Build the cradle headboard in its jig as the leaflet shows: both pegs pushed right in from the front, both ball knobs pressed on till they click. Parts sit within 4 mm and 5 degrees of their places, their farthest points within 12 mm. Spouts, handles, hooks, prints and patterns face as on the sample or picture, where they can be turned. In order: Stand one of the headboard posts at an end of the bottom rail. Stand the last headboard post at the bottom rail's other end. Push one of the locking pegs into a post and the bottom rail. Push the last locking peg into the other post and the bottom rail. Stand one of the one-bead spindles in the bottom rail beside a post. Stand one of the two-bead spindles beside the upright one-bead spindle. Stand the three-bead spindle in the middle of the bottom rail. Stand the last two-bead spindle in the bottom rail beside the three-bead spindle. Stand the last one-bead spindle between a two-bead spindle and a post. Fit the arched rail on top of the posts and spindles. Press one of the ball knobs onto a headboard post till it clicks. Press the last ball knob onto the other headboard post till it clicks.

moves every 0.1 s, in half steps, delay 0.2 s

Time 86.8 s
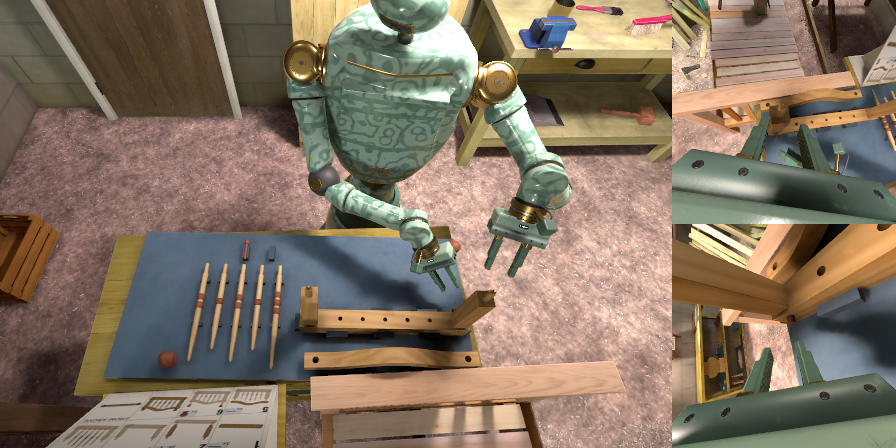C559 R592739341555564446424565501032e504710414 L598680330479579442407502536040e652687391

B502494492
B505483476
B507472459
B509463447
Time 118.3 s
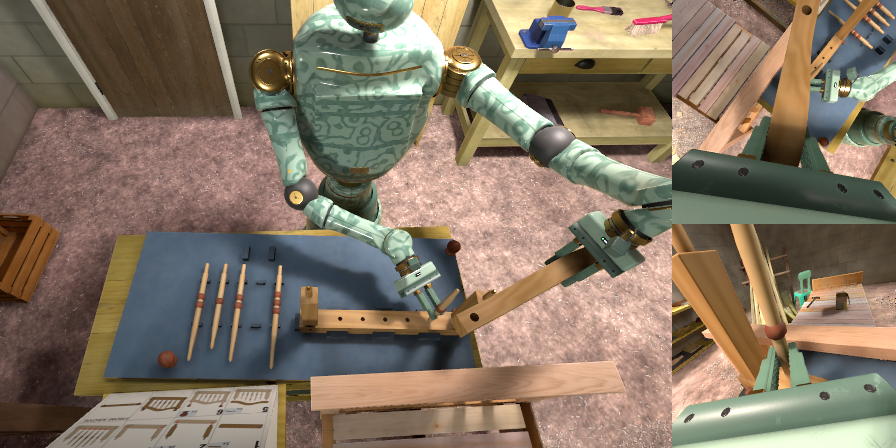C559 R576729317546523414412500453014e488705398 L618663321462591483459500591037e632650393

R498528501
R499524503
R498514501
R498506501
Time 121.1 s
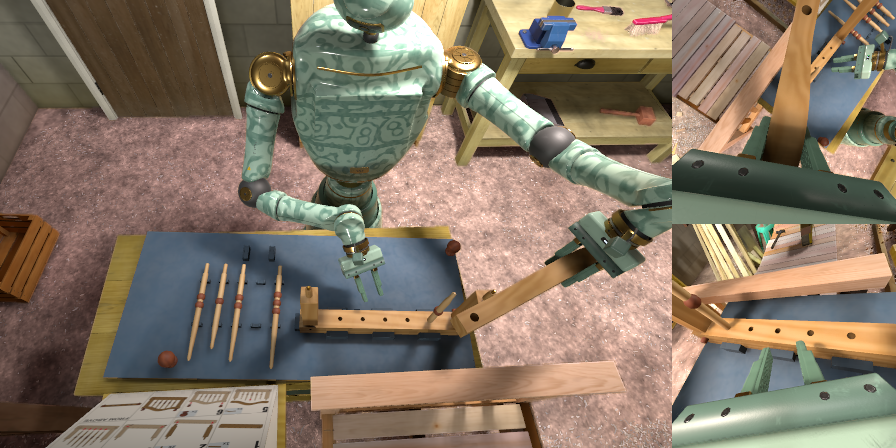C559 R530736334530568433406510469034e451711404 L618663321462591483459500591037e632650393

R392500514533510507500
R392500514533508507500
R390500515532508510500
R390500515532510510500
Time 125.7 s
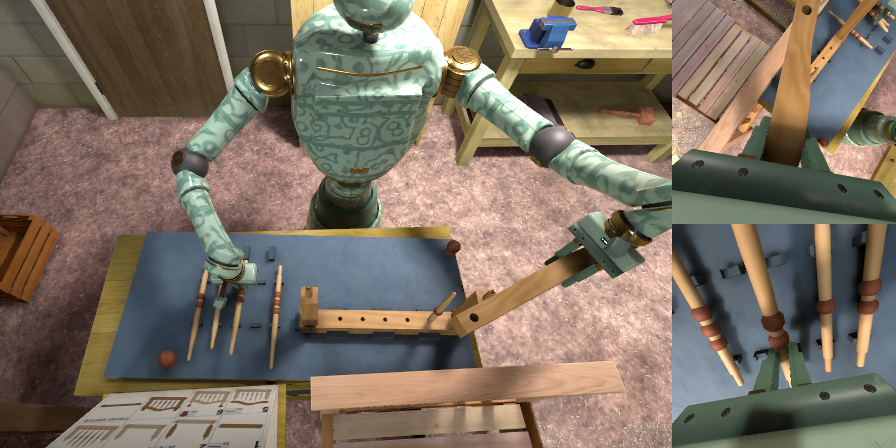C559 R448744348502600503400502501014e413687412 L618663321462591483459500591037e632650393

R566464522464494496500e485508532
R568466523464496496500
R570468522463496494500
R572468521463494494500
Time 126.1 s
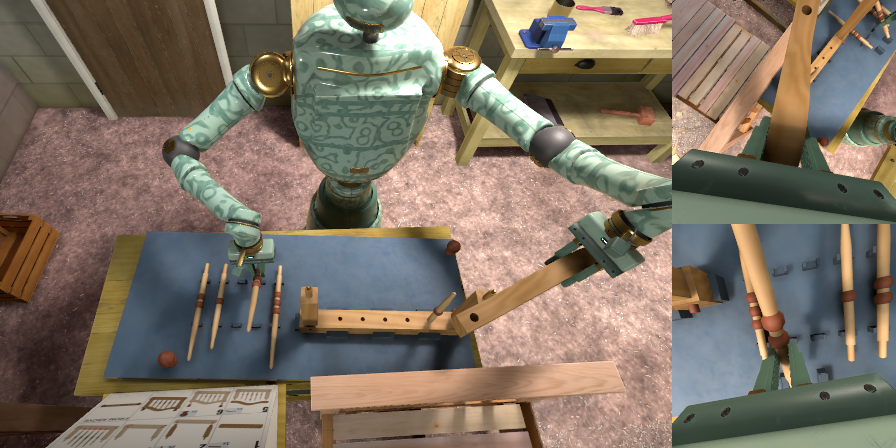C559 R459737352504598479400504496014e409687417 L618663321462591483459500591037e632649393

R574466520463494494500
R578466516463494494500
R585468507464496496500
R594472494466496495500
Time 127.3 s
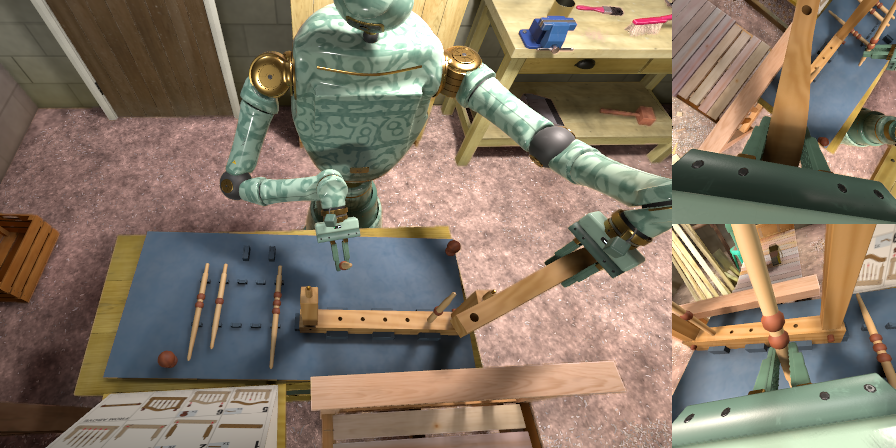C559 R521721345516557419401504484014e448712407 L618663321462591483459500591037e632650393

R595492453478494498500
R593496449477494499500
R590500444477496499500e573474466
R578506439478496498500e566468467
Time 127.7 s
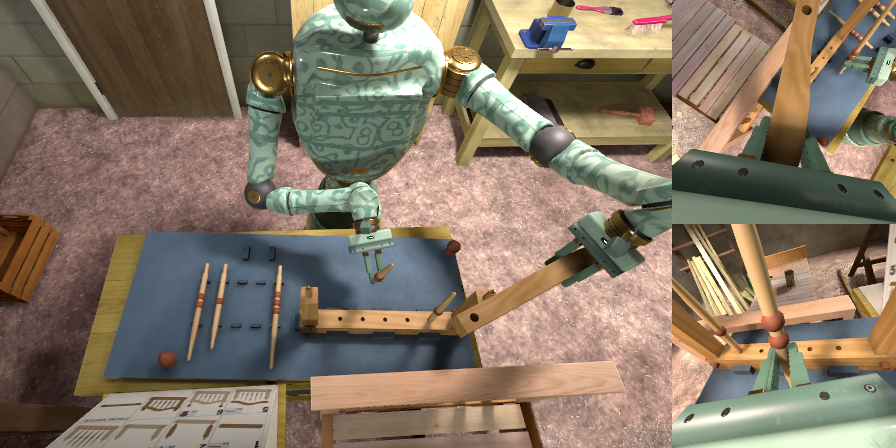C559 R540719336518544412402502481014e461711401 L618663321462591483459500591037e632650393

R562510438481496499500e557470475
R538514448486496498500e541476483
R519514463491496500500e523484488
R505510479496498500500e510492493
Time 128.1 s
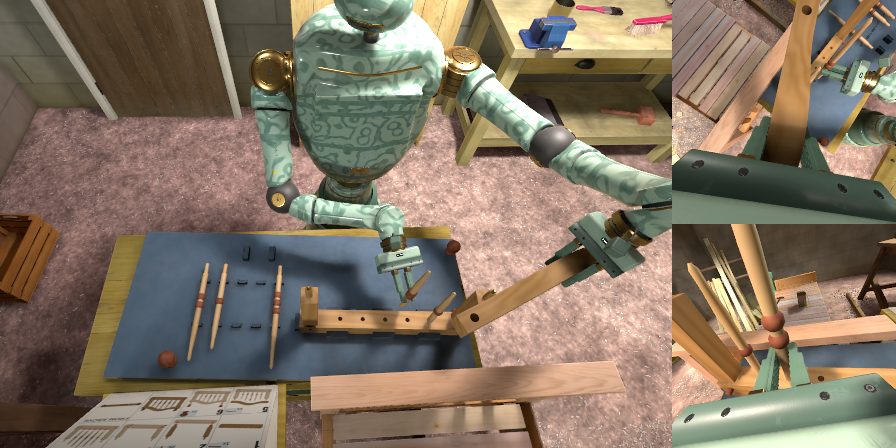C559 R558720323521528406402500479014e477705395 L619664321462591483459500591037e632650393

hold
hold
hold
hold
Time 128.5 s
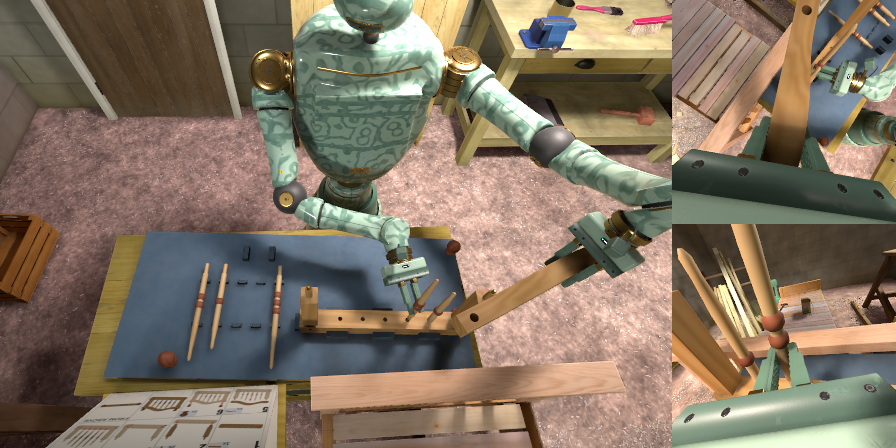C559 R561722317522523405403500477014e481703394 L618664321462591483459500591037e632650393

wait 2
R497504499
R497510499500502500500
R498512501
R500512500
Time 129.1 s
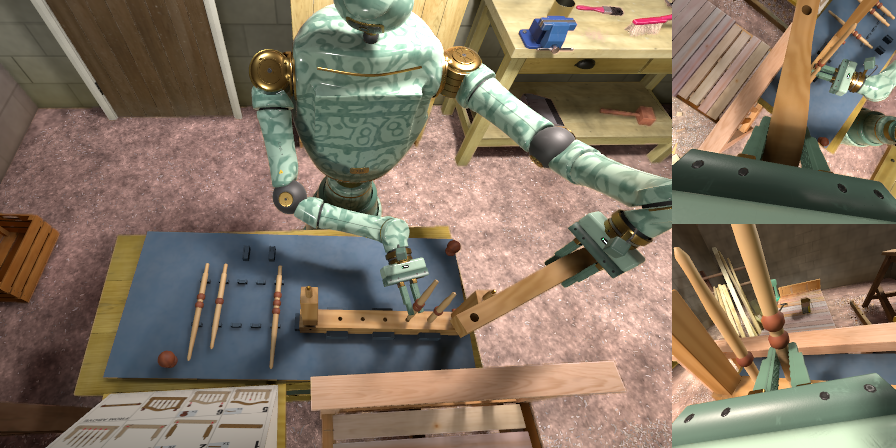C559 R560723317522524405403500477014e480703394 L618663321462591483459500591037e632650393

R500516500
R499522503
R499526503
R500530500
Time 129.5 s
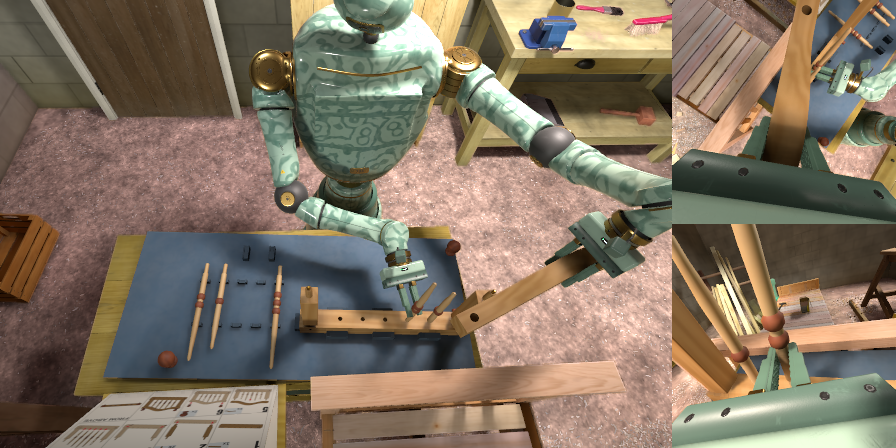C559 R560726317521523405402500478014e482704395 L618663321462591483459500591037e632650393

R498530501
R498528501
R500528500
R501524502
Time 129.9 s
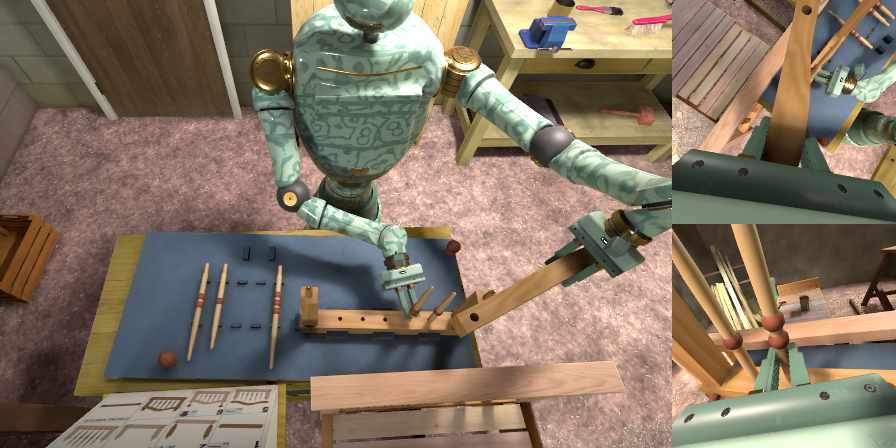C559 R560733317521523405402500478014e483705397 L618663321462591483459500591037e632650393

R498516501e502498499
R498508501e495496496
R498506501
hold
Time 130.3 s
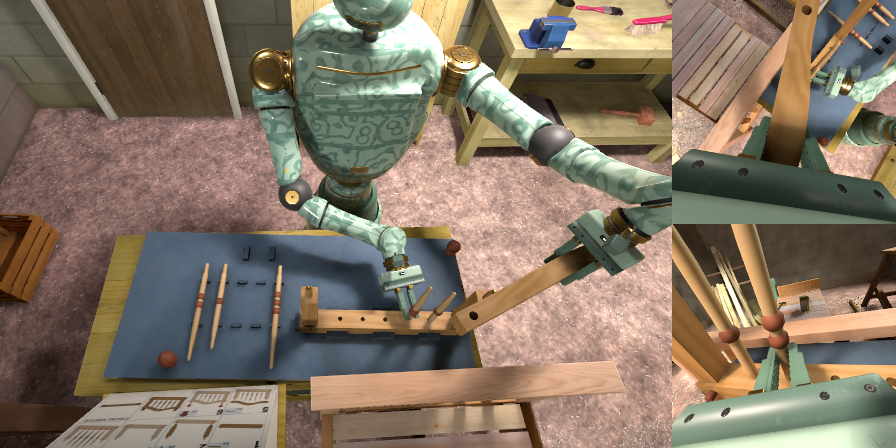C559 R560734317521522405402499478014e484705397 L618663322462591482459500591037e632650393

hold
R500498500500500500500
hold
hold
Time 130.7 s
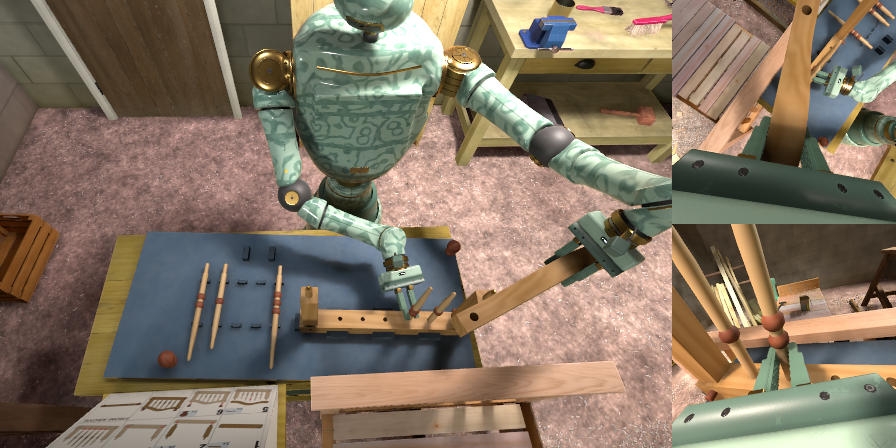C559 R560734317521522405402499478014e484705396 L618663322462591483459500591037e632650393

hold
hold
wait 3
R499498503500500500520
hold
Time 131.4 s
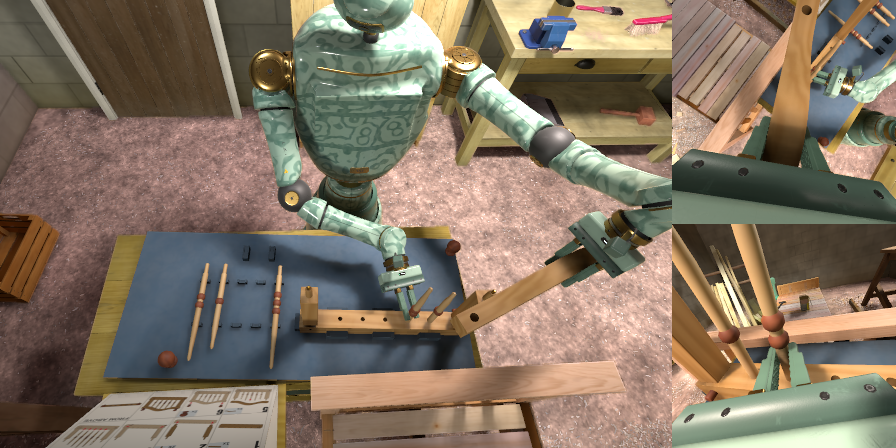C559 R560734317521523405402499478014e483705396 L618663321462591483459500591037e632650393

hold
hold
R497500504
R495504516504500500500
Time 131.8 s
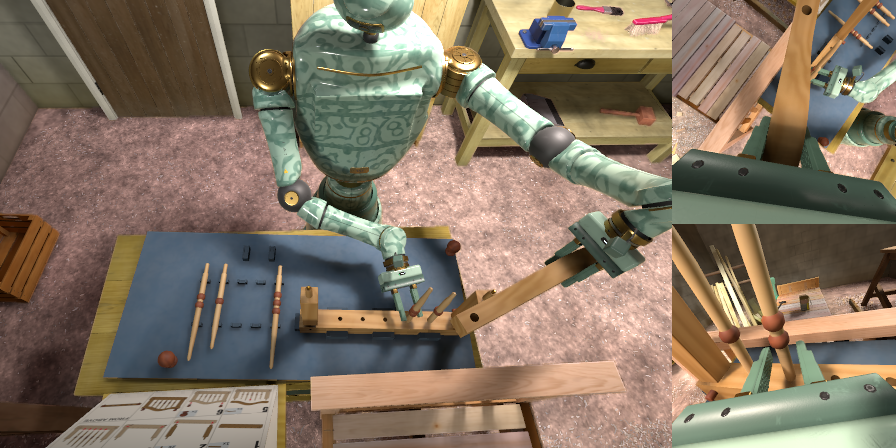C559 R560734317521523405402499478034e483705396 L618663321462591483459500591037e632650393

R486506534512502501500
R467504549522504502500
R446504556529504503500e443522516
R431502550533506503500e435518514
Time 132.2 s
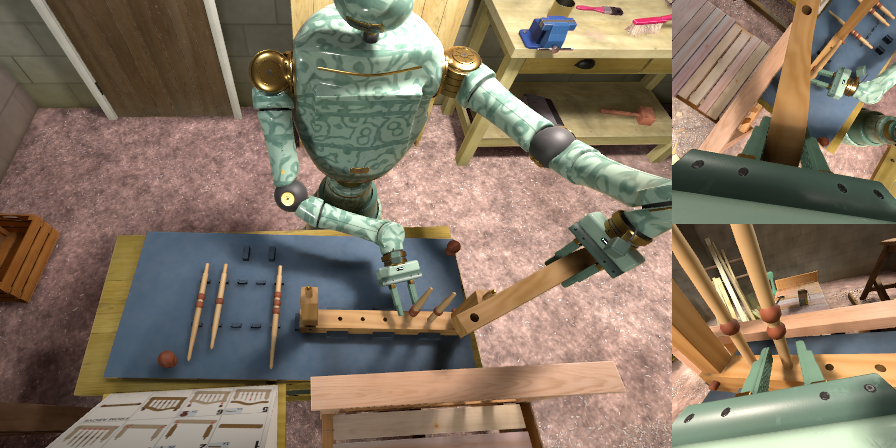C559 R557735324520532407402501479034e478708399 L619664321461591483459500591037e632650393

R420502537533506503500e434514512
R413502528534506505500e434508512
R407500521536506504500e436500511
R405498521536506504500e438496510
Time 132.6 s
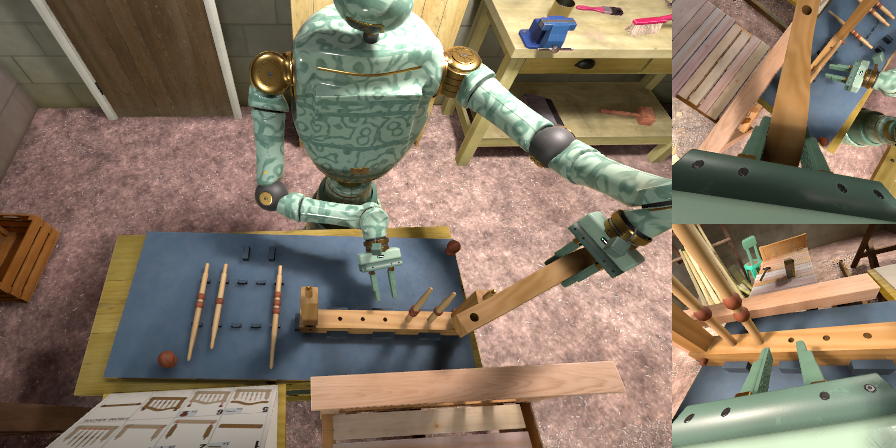C559 R540735333515555418401503483034e463711401 L618663321462591483459500591037e632650393

R404500519536508504500e441494508
R405500516536508504500e445488506
R405498516536506504500e444484505
R403498517535506506500e445480504
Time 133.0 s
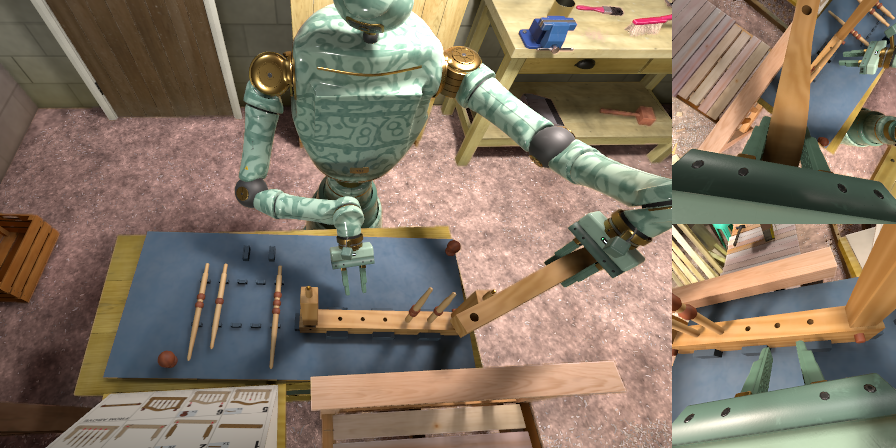C559 R519735337511575435401505489034e450710403 L618663321462591483459500591037e632650393

R403500517537506506500e447476503
R405500516536506504500e446472501
R405500516536506504500
R407502517536506504500
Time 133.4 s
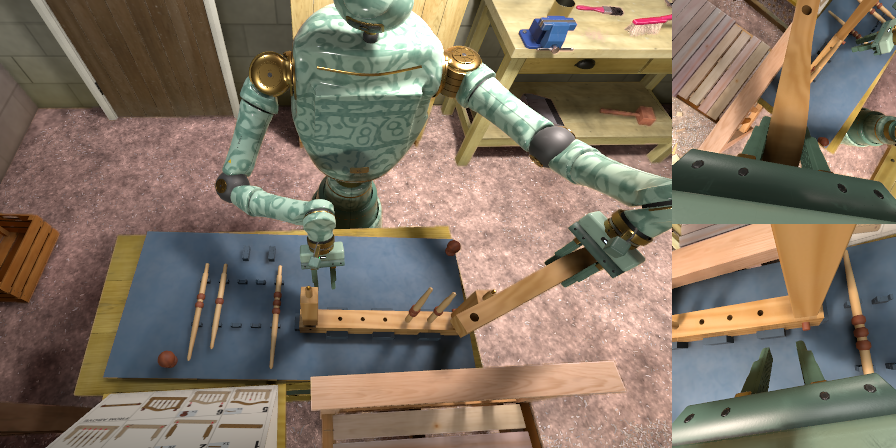C559 R501735340507588454400504493034e440706404 L618663321462591483459500591037e632649393

R410506518537506506500
R416512517537506506500
R424522515536506504500
R439536514533506503500
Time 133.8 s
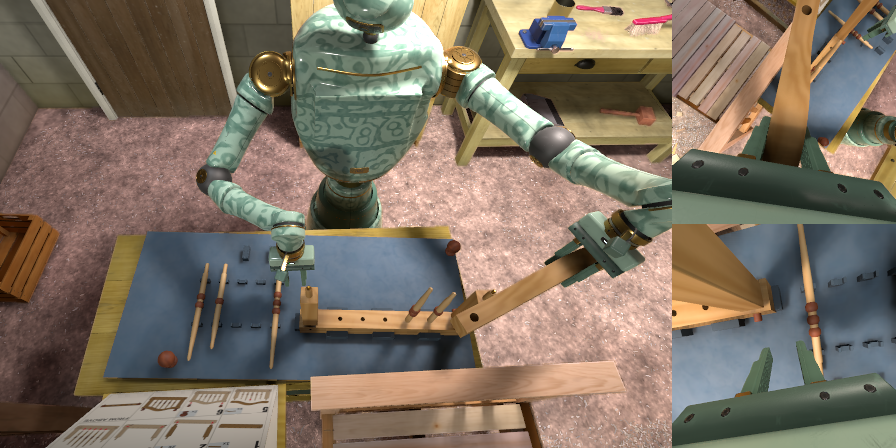C559 R481736344503598478400502498034e429699404 L618663321462591483459500591037e632650393

R459546512530506505500
R480544508522504504500
R494534505514502502500
R499518503
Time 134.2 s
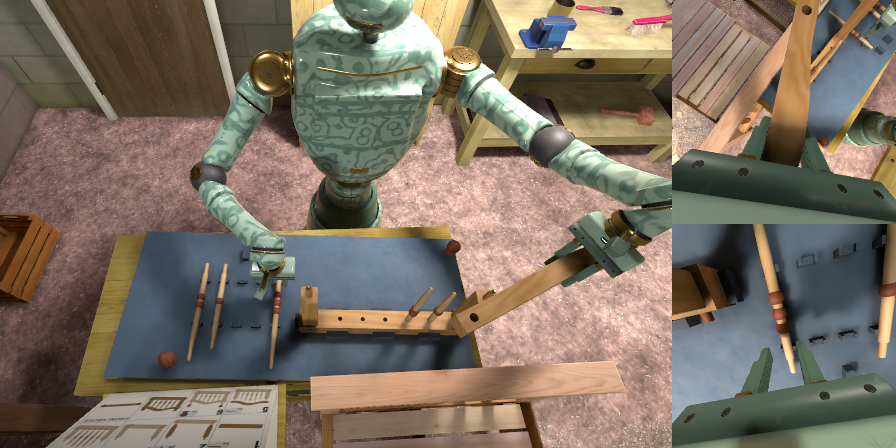C559 R470745347500600504400500503034e427696403 L618663321462591483459500591037e632650393

hold
hold
hold
hold
R498508501
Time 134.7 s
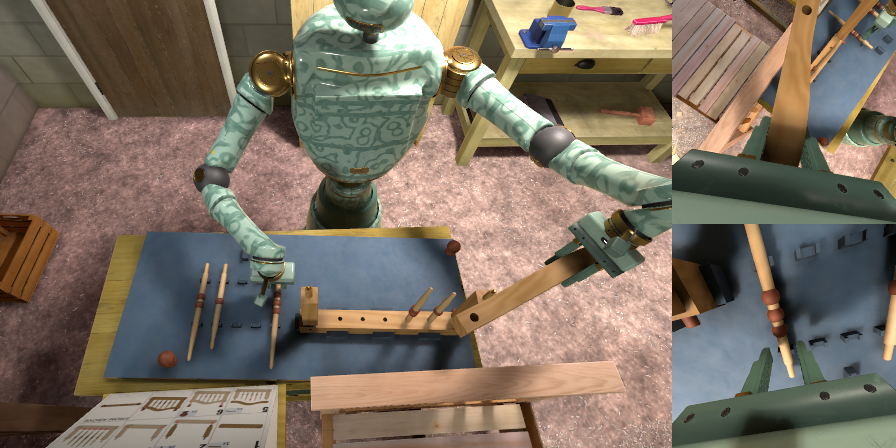C559 R470748347500600506400499503034e429697403 L618663321462591483459500591037e632650393

R498518501
R500528500
R502534499e515522510
R500528500
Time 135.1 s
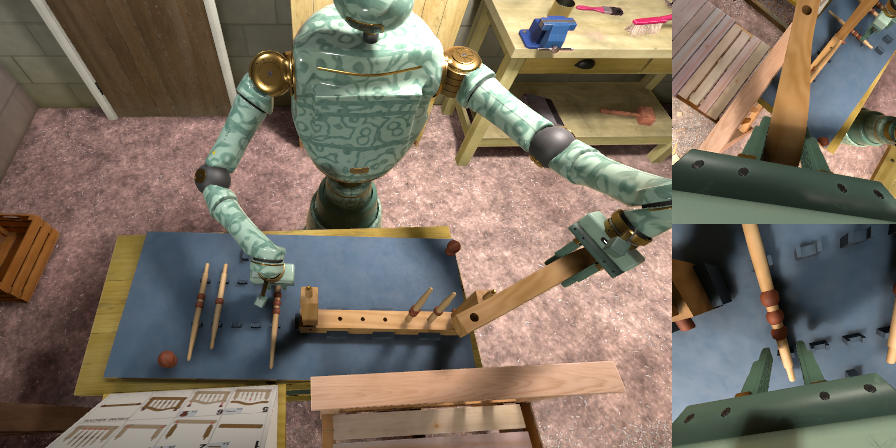C559 R469750347500600506400499504034e429698403 L618663321462591483459500591037e632650393

R501516502
R500506500497500499500
hold
hold
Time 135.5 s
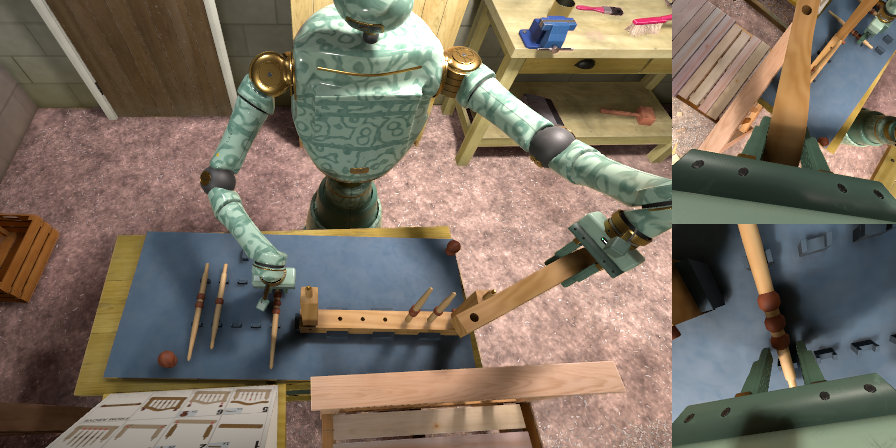C559 R470756347500600506400499503034e431701405 L618663321462591483459500591037e632650393

hold
R499498503500500500466
hold
hold
R500500500
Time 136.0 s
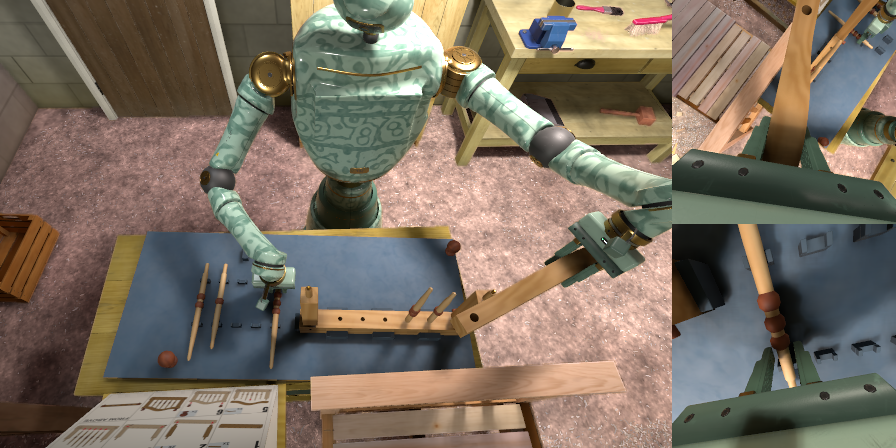C559 R470756347500600506400500503015e431701405 L618663321462591483459500591037e632650393

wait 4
R500482500496498500500
R500462500488498499500
R504444503478498496500
R507436505469496496500
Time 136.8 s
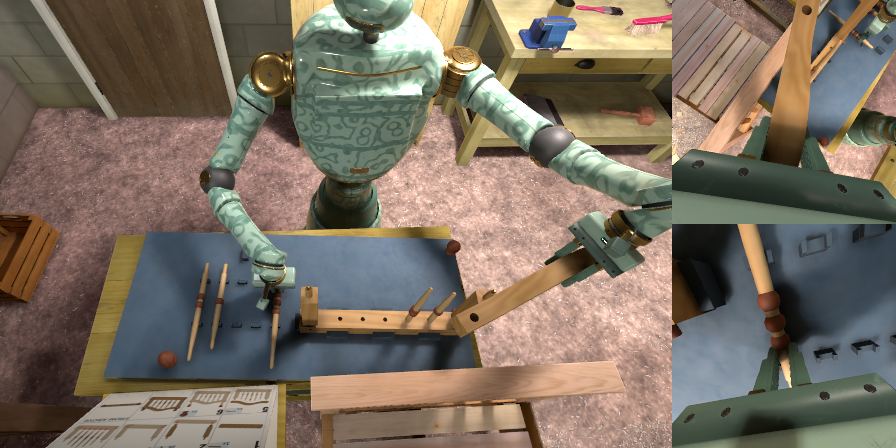C559 R470755346500600504400500503014e430701405 L618664321462591483459500591037e632650393

R509436509464494496500
R512442510464496496500
R515450512464496496500
R516452514464496496500
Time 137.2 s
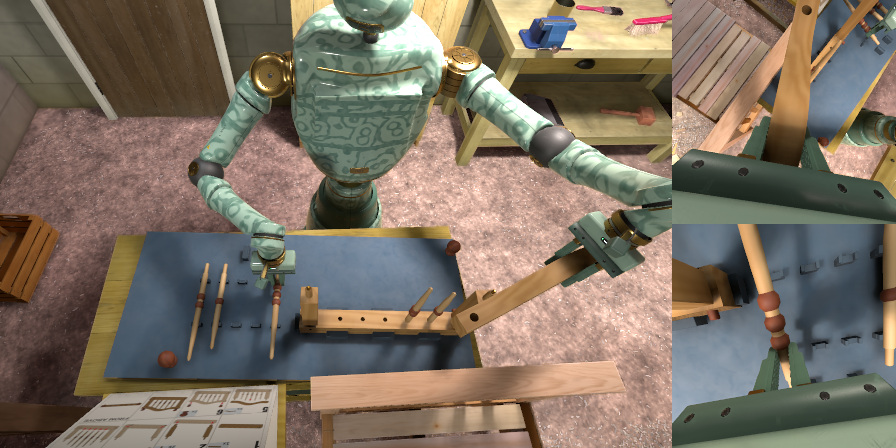C559 R471740347503598479400503499014e420698412 L618663321462591483459500591037e632650393

R516454514464494496500
R518456513464494496500
R524458512464496496500e491514534
R529460512463496494500
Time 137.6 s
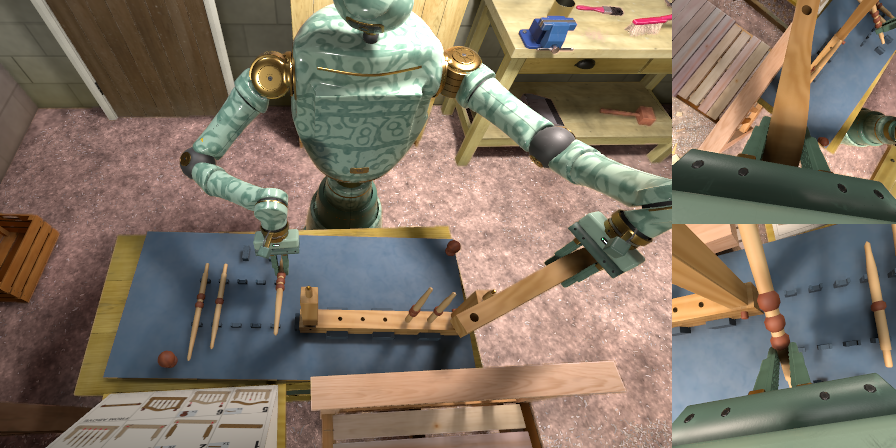C559 R475731350506590456400504495014e416698418 L618663321462591483459500591037e632650393

R536462508463496494500
R547464503462496497500
R564470493462494497500
R579476483464494496500
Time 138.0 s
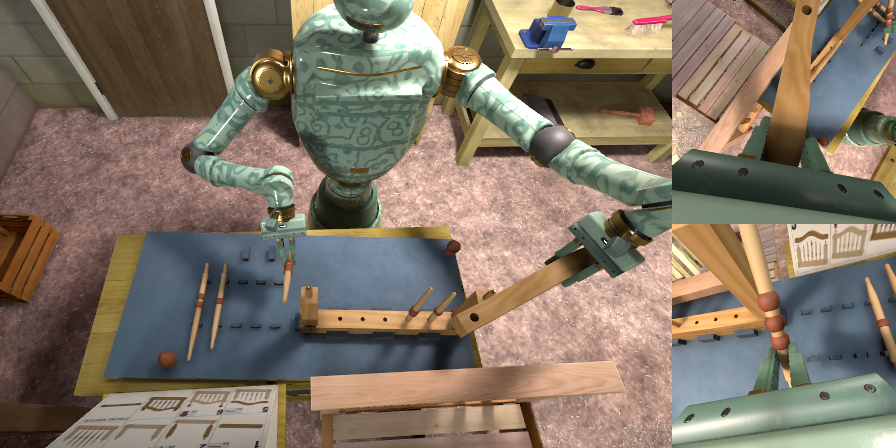C559 R482721352511572431401505490014e417703425 L618663321462591483459500591037e632650393

R592482472466496495500
R597490465467496497500e576540474
R599496460470496498500e575528467
R598498458471496497500e574522466
